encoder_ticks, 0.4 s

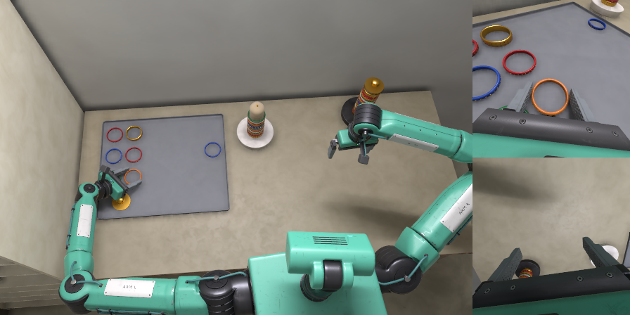R joints 121 52 -95 119 -63 98 -112, 451 -217 1071, 0 0 -100, 0 100 0, 110. L joints 52 80 -73 79 148 -49 92, 597 534 779, 49 -65 -58, -79 -61 0, 66. Torso joints 526. Base. Camera -56 220 2281, 41 -6 -91, -15 -99 0
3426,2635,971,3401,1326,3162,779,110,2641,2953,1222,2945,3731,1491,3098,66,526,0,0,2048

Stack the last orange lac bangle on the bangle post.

3426,2635,971,3401,1326,3162,779,110,2654,2963,1227,2961,3716,1487,3124,56,526,0,0,2048
